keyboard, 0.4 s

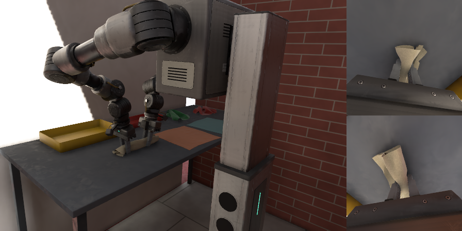R -115 433 1121, -15 98 -12, 77 5 -64, 19. L -196 434 1030, 9 98 18, -76 -5 64, 19. Base. Camera 448, 1 25 97, 100 -4 0

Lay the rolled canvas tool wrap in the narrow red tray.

R> r11 x9 L> r11 x9
